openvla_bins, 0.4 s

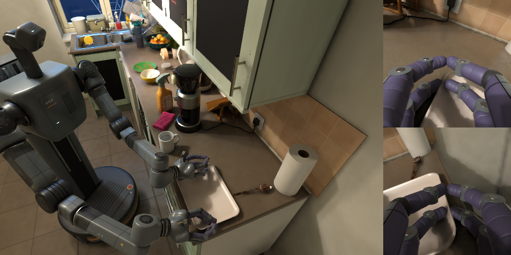R 75 382 828, 90 14 42, 13 83 -55, 0, tips 22 -8 175, 22 9 175, -22 12 176, -22 -9 176. L 67 177 1051, 76 -12 64, 64 34 -69, 0, tips 22 7 175, 22 -10 176, -22 -16 176, -22 6 175. Camera 879, 1 -74 -68

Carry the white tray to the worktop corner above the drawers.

128 129 128 128 128 128 1 128 128 128 128 128 128 128 128 128 128 128 128 128 129 129 128 128 128 0 128 128 128 128 128 128 128 128 128 128 128 128
